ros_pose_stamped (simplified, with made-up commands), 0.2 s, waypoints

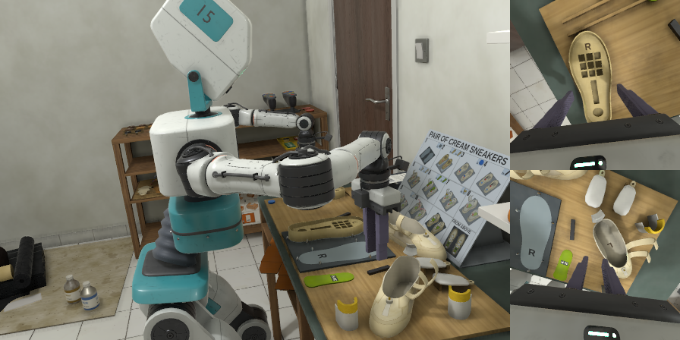R 433 -272 128, 0 0 -100, 20 -98 0, 34. L 444 428 59, 0 0 -100, -21 -98 0, 106. Base. Camera 83 -1161 635, 9 95 -29, 99 -12 -10
right_pose: {position: {x: 0.4332, y: -0.2723, z: 0.1282}, orientation: {x: 0.995, y: 0.101, z: -0.001, w: 0.002}}
right_gripper: {position: 0.0336}
left_pose: {position: {x: 0.4438, y: 0.4279, z: 0.0595}, orientation: {x: -0.994, y: 0.108, z: 0.000, w: 0.002}}
left_gripper: {position: 0.1061}
base: {forward: 0.0000, left: 0.0000, turn_left: 0.000}

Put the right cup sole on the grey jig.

left_pose: {position: {x: 0.4438, y: 0.4279, z: 0.0405}, orientation: {x: -0.994, y: 0.108, z: -0.001, w: 0.002}}
base: {forward: -0.0001, left: 0.0000, turn_left: 0.000}
